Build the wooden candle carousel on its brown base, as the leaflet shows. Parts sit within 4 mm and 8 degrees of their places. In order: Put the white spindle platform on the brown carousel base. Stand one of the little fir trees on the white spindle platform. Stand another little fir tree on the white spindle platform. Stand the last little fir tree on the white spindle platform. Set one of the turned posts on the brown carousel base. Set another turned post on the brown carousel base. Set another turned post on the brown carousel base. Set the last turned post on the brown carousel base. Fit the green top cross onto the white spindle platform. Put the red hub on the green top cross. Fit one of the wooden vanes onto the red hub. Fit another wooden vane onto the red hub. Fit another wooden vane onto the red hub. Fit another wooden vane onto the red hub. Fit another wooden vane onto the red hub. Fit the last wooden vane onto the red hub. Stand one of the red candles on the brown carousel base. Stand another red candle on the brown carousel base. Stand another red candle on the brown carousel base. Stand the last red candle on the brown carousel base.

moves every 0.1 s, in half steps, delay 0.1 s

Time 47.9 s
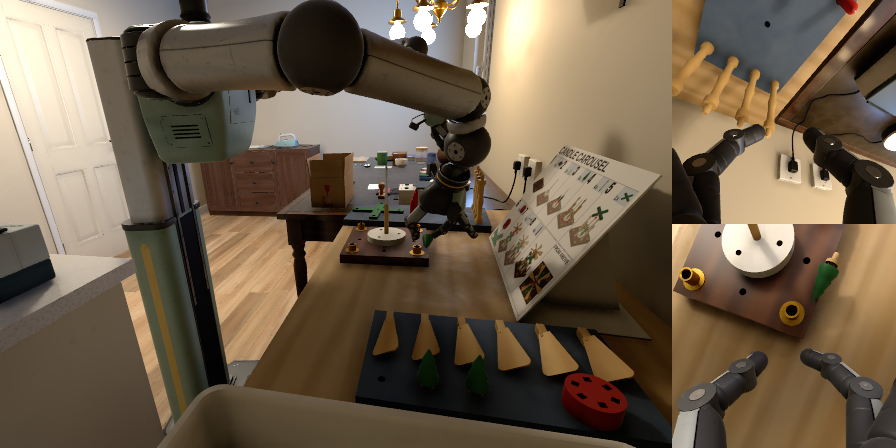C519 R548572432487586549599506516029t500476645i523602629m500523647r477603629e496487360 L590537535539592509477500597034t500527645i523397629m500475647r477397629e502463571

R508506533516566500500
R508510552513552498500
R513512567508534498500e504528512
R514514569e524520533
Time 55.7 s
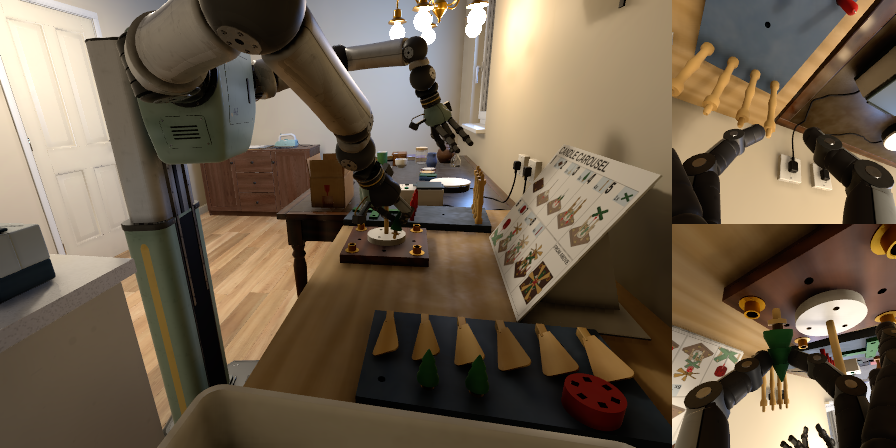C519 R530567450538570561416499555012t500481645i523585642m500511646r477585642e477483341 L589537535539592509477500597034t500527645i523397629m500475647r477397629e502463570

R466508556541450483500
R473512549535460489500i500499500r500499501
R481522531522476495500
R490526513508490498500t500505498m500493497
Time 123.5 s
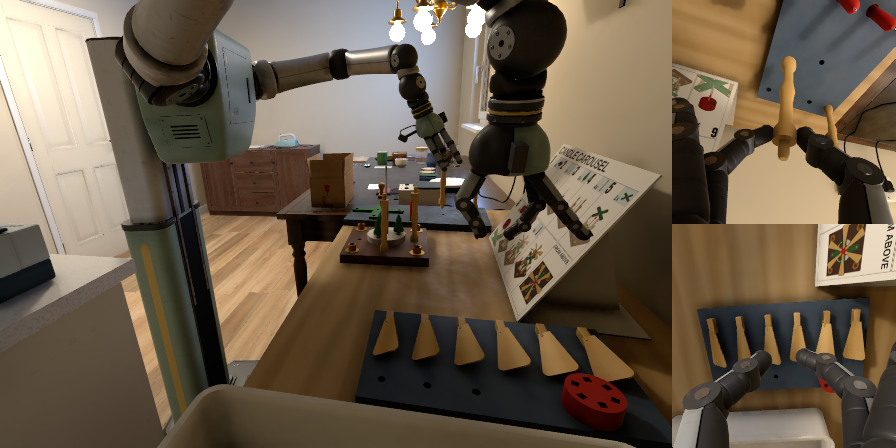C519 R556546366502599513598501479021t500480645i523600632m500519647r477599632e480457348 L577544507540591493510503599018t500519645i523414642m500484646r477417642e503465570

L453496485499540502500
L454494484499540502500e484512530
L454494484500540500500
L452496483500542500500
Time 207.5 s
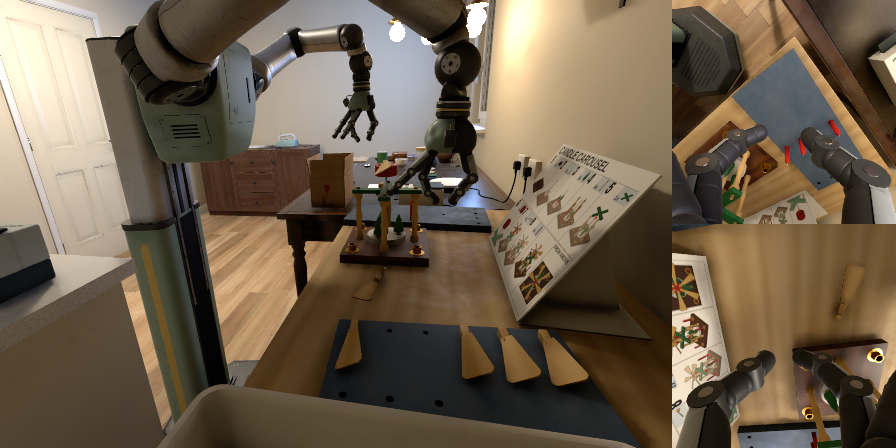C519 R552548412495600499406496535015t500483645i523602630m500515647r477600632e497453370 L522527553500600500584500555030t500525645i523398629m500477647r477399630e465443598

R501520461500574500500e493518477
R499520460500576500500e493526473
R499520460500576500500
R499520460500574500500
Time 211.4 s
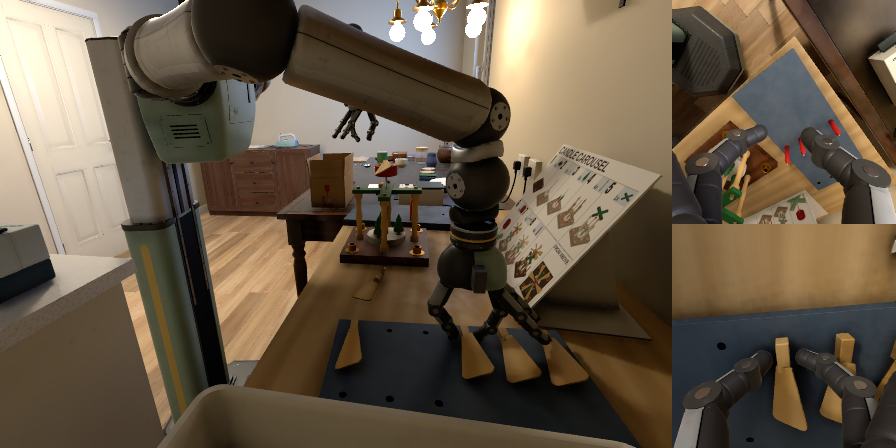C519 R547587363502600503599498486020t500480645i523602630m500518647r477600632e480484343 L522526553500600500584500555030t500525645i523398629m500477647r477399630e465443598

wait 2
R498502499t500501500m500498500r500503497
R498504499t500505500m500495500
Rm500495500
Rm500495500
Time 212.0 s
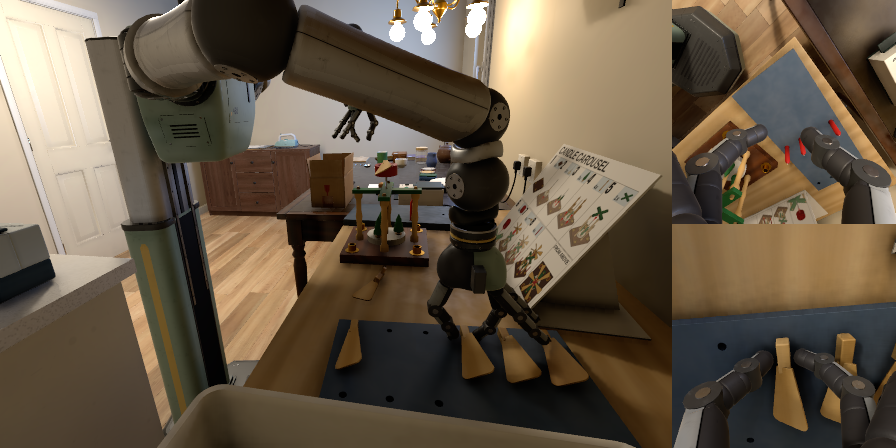C519 R547587363502600503599498486016t500481645i523602630m500516647r477600632e480484343 L522527553500600500584500555030t500525645i523398629m500477647r477399630e465443598

Rt500505500m500495500r500503497
Rt500505500m500495500
Rt500505500m500494500
Rt500502499m500497498
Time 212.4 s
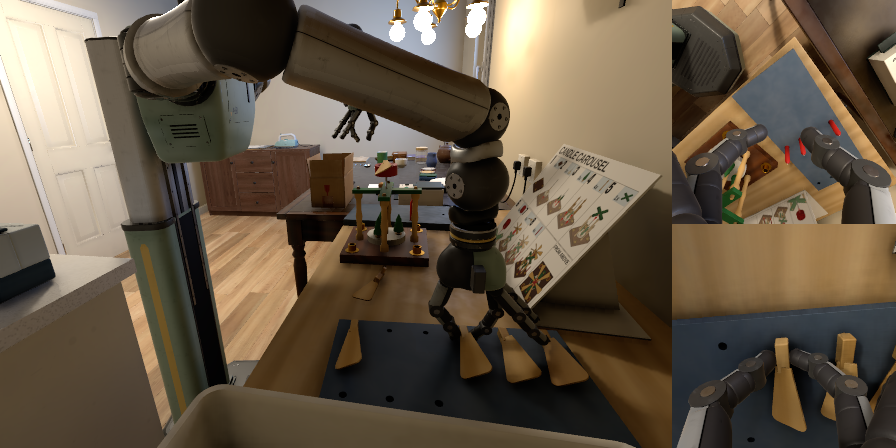C519 R547587363502600503599498486009t500485645i523602630m500512648r477599632e480484343 L522527553500600500584500555030t500525645i523398629m500477647r477399630e465443598

Rt500504498i500498502m500492496r500502499
Rt500505497i500494505m500491495r500498502
Rt500506498m500491497r500496504
R500502500i500494505m500492497r500494505
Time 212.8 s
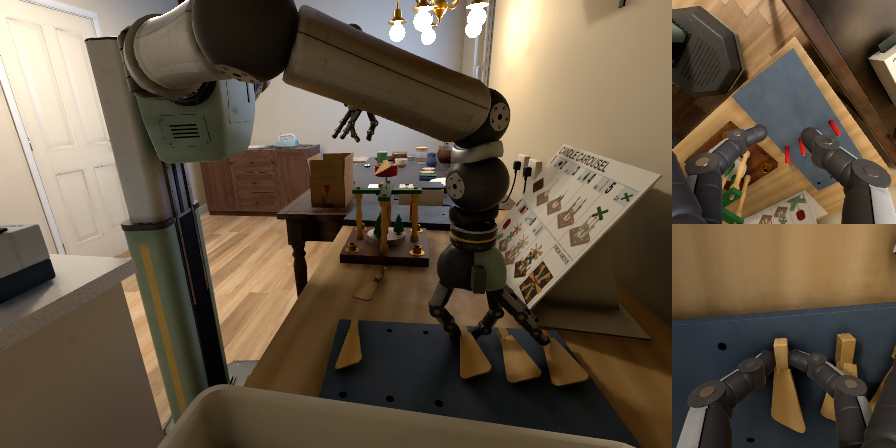C519 R547587363502600503599498486008t500484644i523598633m500510646r477598633e480484343 L522527553500600500584500555030t500525645i523398629m500477647r477399630e465443598

R500492500i500494505r500494504
R498482499i500494505r500496503
R498470499i500496503
R498462503r500496502
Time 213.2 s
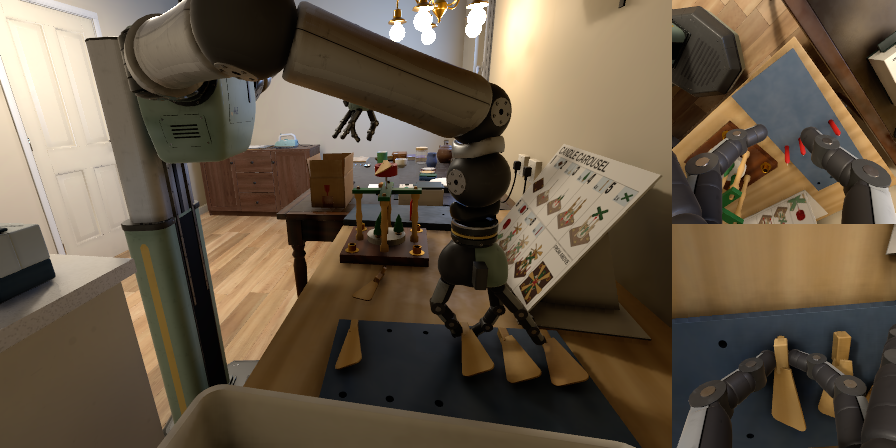C519 R548584363503600503599498486007t500485645i523591638m500510646r477592638e479482342 L523527553500600500584500555030t500525645i523398629m500477647r477399630e465443598

R500456516500498500500r500498501
R504452533500494500500
R511450558500486500500r500496502e527474526
R517448580500478500500e538462535
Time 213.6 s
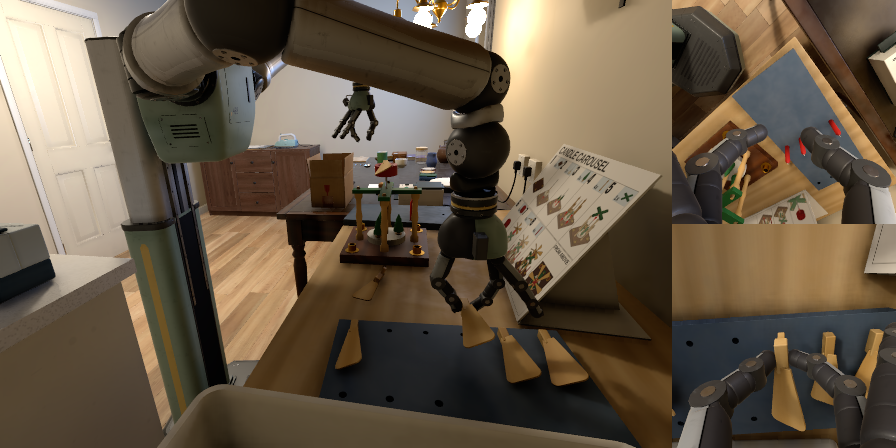C519 R548575368503600503599498489007t500485645i523591639m500510646r477590639e479480342 L522526553500600500584500555030t500525645i523398629m500477647r477399630e465443598

R519446591498476499500e542460542
R521448597498474499500r500495502e548456552
R517452595500474500500e546458556
R515450595500472500500e539460554
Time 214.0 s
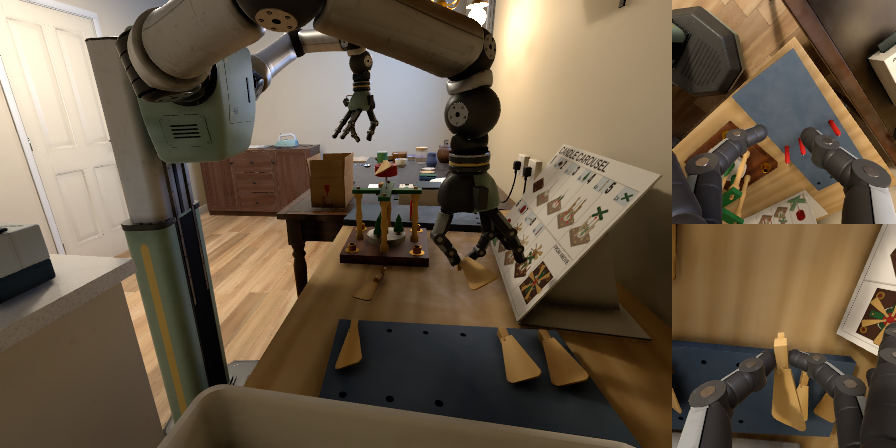C519 R553564388503600502600497508007t500485645i523591639m500510646r477584642e487471350 L522527553500600500584500555030t500525645i523398629m500477647r477399630e465443598

R508452594500472500500e537466555
R506450597501470498500e532454559
R500450596501470498500e527456559
R491448595499470497500e524464557
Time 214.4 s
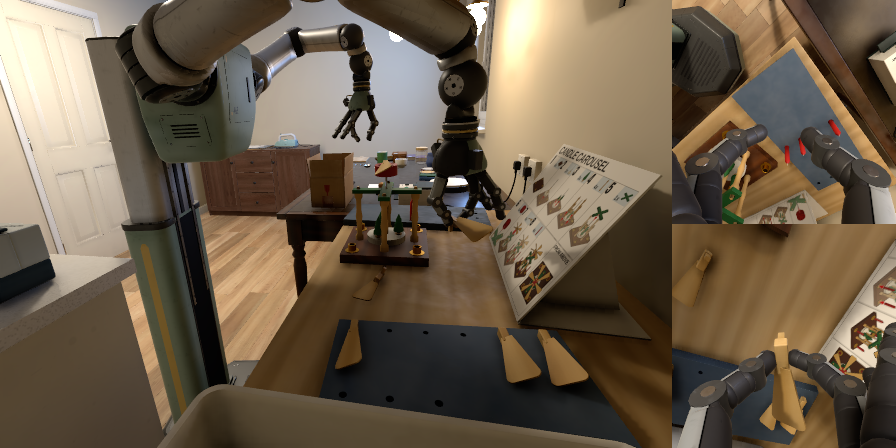C519 R555552412503600503594496533007t500485645i523591639m500510646r477582643e496459365 L522527553500600500584500555030t500525645i523398629m500477647r477399630e465443598

R483450593500470500500e521466555
R480448595501470498500e515452560
R473450591501472498500e509452559
R466450591501472498500e507462554
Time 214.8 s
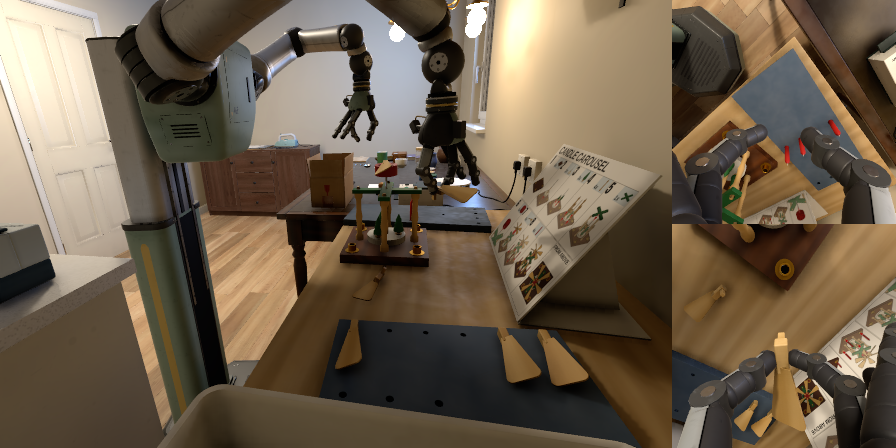C519 R551541433503600503585496553007t500485645i523591639m500510646r477582643e499449377 L522527553500600500584500555030t500525645i523398629m500477647r477399630e465443598

R460452588500472500500e507470551
R459452587500472500500e506472553
R457456586501474498500e499462556
R458458584501478498500e493454561
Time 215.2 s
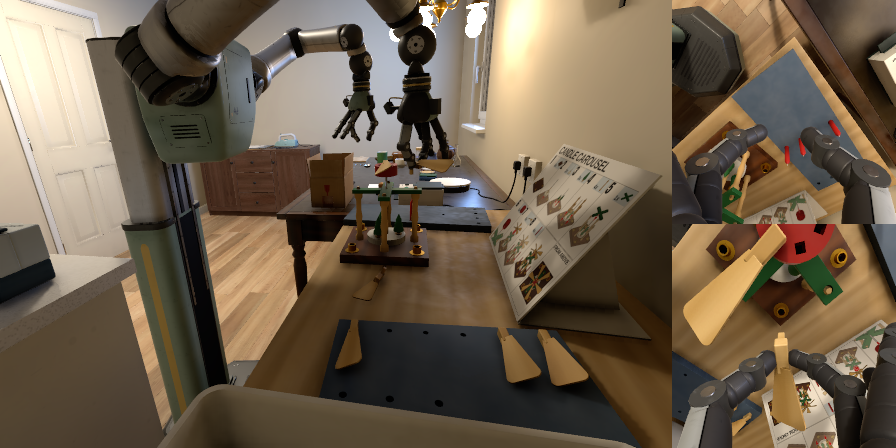C519 R542532452503600503572495570007t500485645i523591639m500510646r477582643e499441388 L522527553500600500584500555030t500525645i523398629m500477647r477399630e465443598

R464466571500482500500e496468553
R470480557502486501500e500486542
R482500534
R493516512
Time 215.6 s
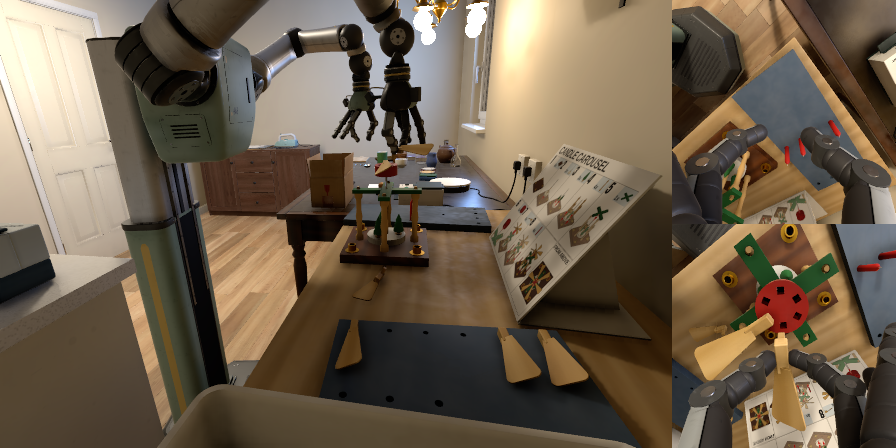C519 R536528465503600504564495576007t500485645i523591639m500510646r477582643e498436397 L522527553500600500584500555030t500525645i523398629m500477647r477399630e465443598

R497514501
hold
hold
hold
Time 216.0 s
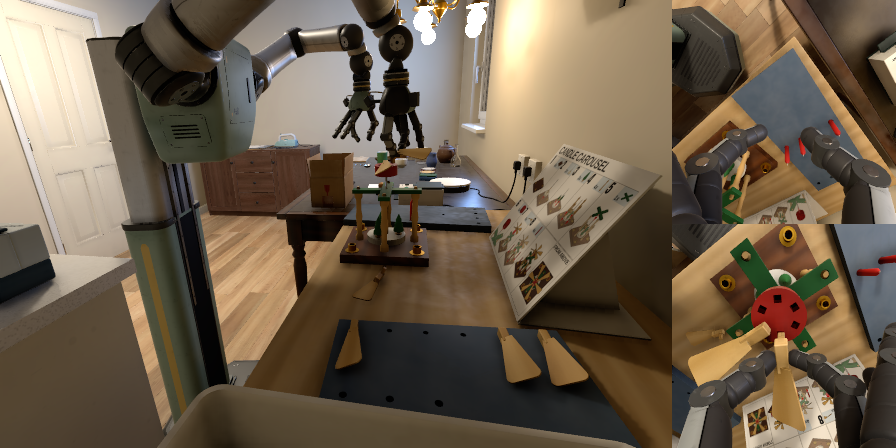C519 R536529466503600504565495576007t500485645i523591639m500510646r477582643e499437397 L522527553500600500584500555030t500525645i523398629m500477647r477399630e465443598

hold
R498500496
R499500495
R499500495
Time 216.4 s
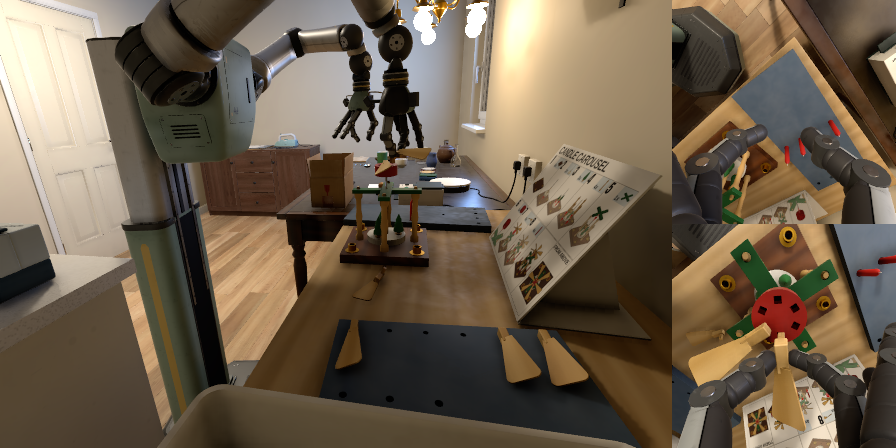C519 R536530466503600504565495576007t500485645i523591639m500510646r477582643e499437397 L522527553500600500584500555030t500525645i523398629m500477647r477399630e465443598

hold
hold
R497500498
R497502498
R497504498
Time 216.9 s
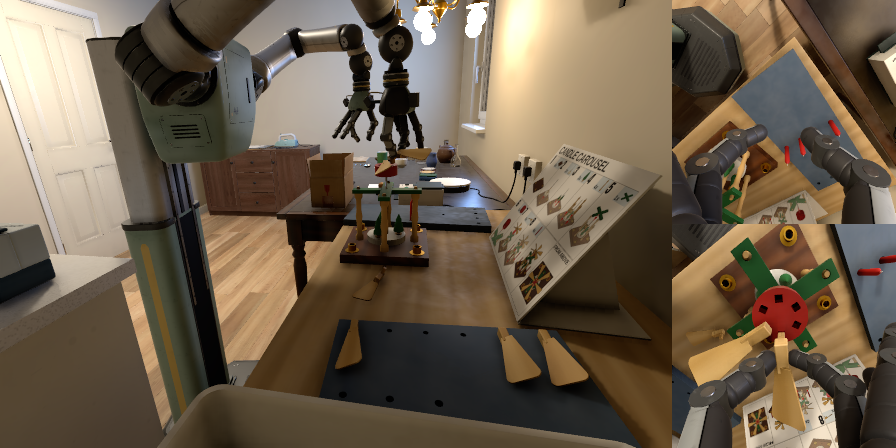C519 R536530465503600504565495576007t500485645i523591639m500510646r477582643e499438397 L522527553500600500584500555030t500525645i523398629m500477647r477399630e465443598

R499506497
R499506497
R497506498
R497504498
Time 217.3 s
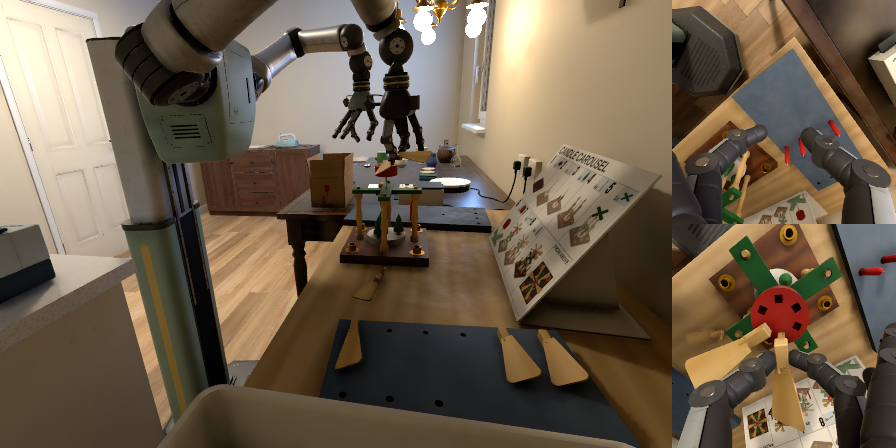C519 R536532465503600504565495576007t500485645i523591639m500510646r477582643e500439397 L522527553500600500584500555030t500525645i523398629m500477647r477399630e465443598

hold
hold
R497508498
R496516500498502499500
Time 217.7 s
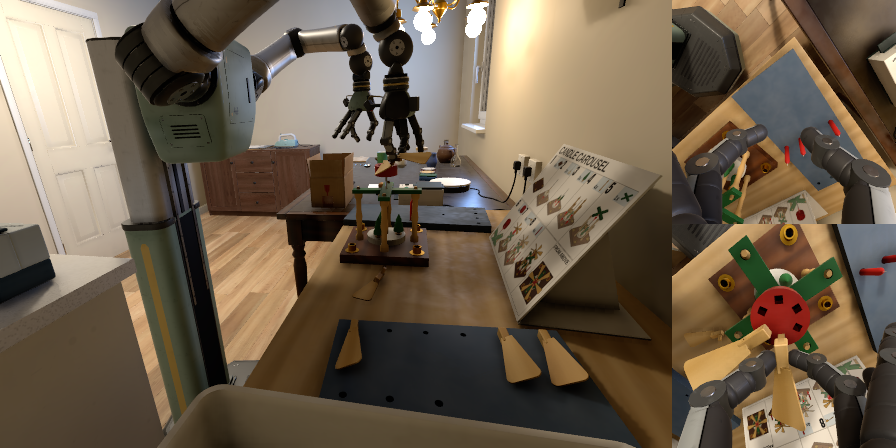C519 R536533465503600504565495576007t500485645i523591639m500510646r477582643e500439397 L522527553500600500584500555030t500525645i523398629m500477647r477399630e465443598

R498512499
R498504499500502500500
hold
Rt500506498m500493498
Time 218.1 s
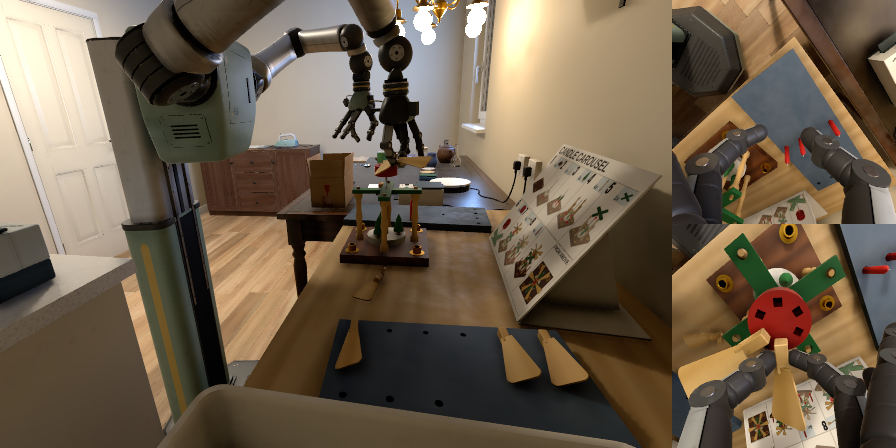C519 R536535466503600504566495575007t500485645i523591639m500510646r477582643e501440398 L522527553500600500584500555030t500525645i523398629m500477647r477399630e465443598

Rt500505498m500495498
R497500498t500502499m500498499
Rt500499500m500500499
hold
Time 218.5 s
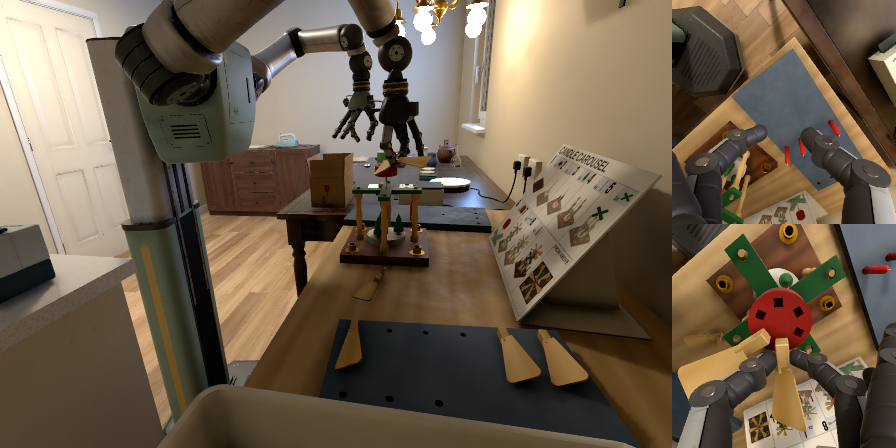C519 R536535466503600504566495575009t500485645i523591639m500512647r477582643e501440398 L522527553500600500584500555030t500525645i523398629m500477647r477399630e465443598

Rt500498500m500500499
Rt500498500m500501500
Rt500496500m500503500
R499494497
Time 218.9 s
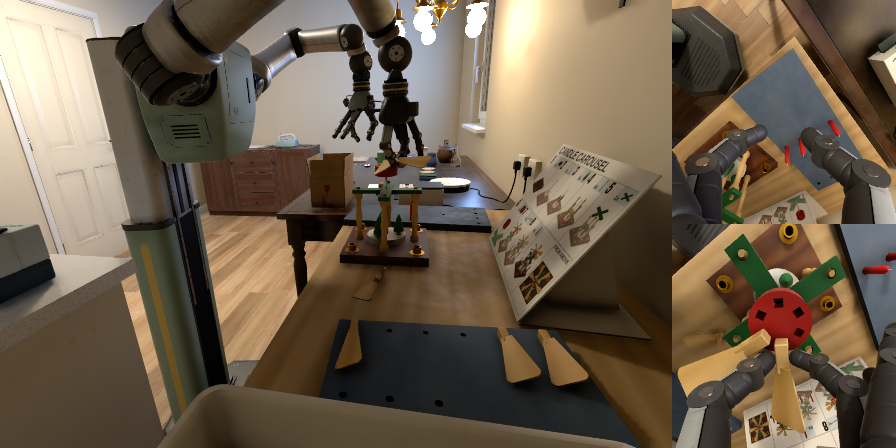C519 R536535466503600504566495575012t500483645i523591639m500512646r477582643e501440398 L522527553500600500584500555030t500525645i523398629m500477647r477399630e465443598

R499486497t500498500i500504497m500504500r500507496
R497468498t500501500i500506496r500513493
R496454495t500501500i500505496r500515491
R495458478i500505496
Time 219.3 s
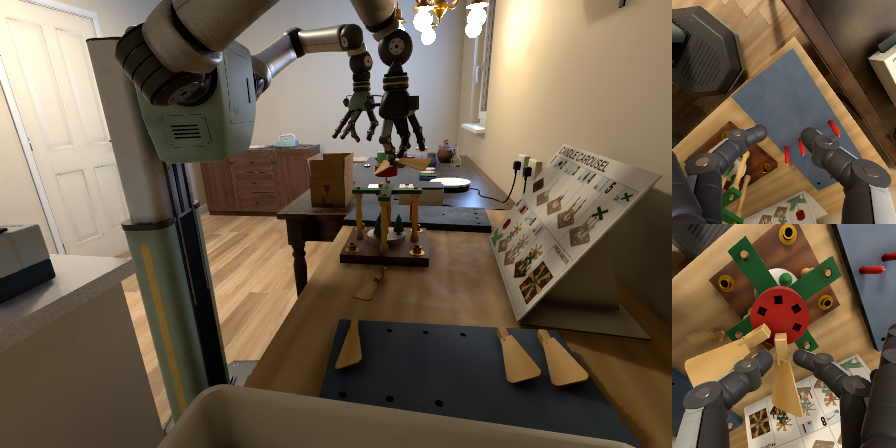C519 R536529465503600504566495575017t500481645i523595636m500516646r477593637e499437397 L522527553500600500584500555030t500525645i523398629m500477647r477399630e465443598

R494474456i500507494r500509493
R491494427500502500500i500507494e481494439
R490508400502506501500r500505496e476502420
R490518389502514501500e474512412
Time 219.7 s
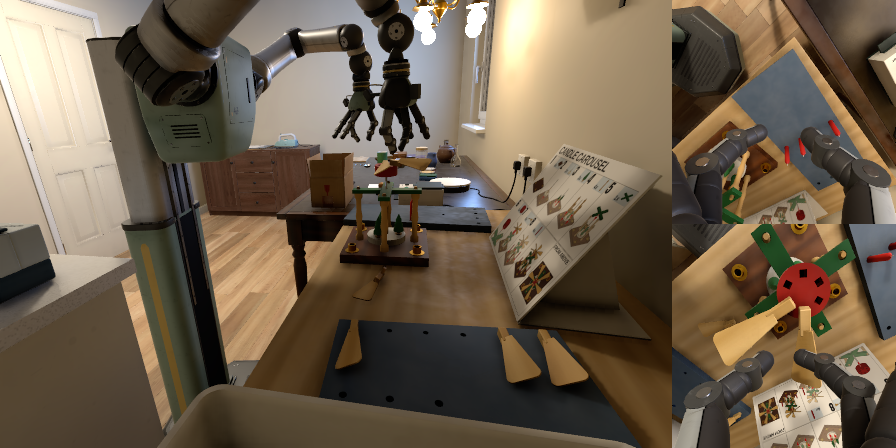C519 R535527451503600504567495574017t500481645i523601630m500517646r477601630e495436384 L522527553500600500584500555030t500525645i523398629m500477647r477399630e465443598

R489522391500522500500
R491522392499526502500
R495522392499530502500
R502524393499532502500e468524434
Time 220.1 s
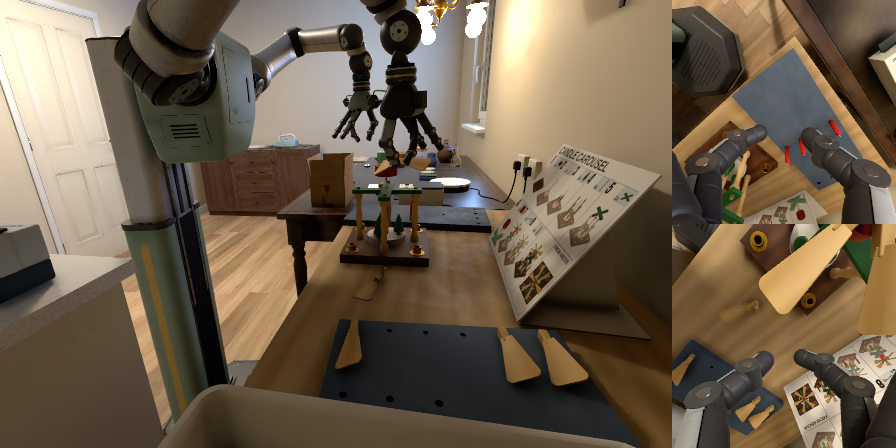C519 R534531430503600504578495562017t500481645i523602629m500517646r477603629e490440370 L522527553500600500584500555030t500525645i523398629m500477647r477399630e465443598

R509524393500532500500e467522443
R518524394500532500500e472526450
R527524395499534502500e478528459
R533524396499534502500e485526470
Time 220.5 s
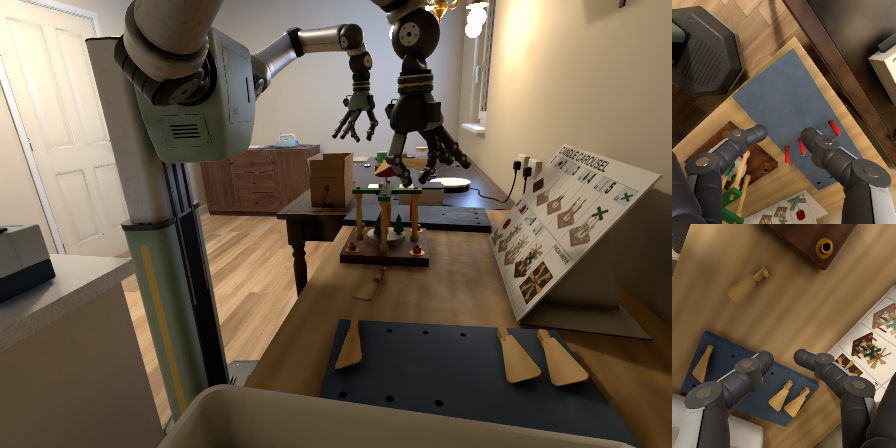C519 R538537404503600503592496538017t500481645i523602629m500517646r477603629e481447353 L522527553500600500584500555030t500525645i523398629m500477647r477399630e465443598

R540524400500534500500e492524479
R545524406500532500500e500522488
R549526408500532500500e510520499
R551534409500532500500
